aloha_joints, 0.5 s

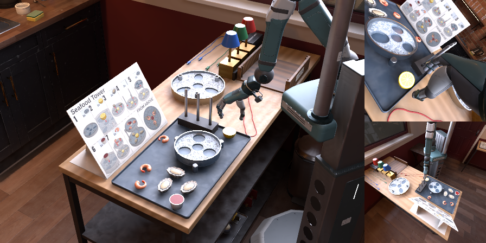R joints -53 30 144 -31 0, 282 319 943, 0 -1 -100, 60 80 -1, 66, tips 15 6 125, 21 88 125, 4 87 125. Torso joints 744. Base. Camera -989 1106 2016, 73 -33 -60, -41 -91 -1
[-0.925, 0.532, 2.515, -0.546, -0.008, 0.69, 0.015, 0.006, 0.125, 0.021, 0.088, 0.125, 0.004, 0.087, 0.125, 0.744, 0.000, 0.000, 0.000]

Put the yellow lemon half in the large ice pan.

[-0.974, 0.569, 2.503, -0.578, 0.000, 0.69, 0.015, 0.007, 0.125, 0.021, 0.087, 0.125, 0.004, 0.087, 0.125, 0.744, 0.000, 0.000, 0.000]
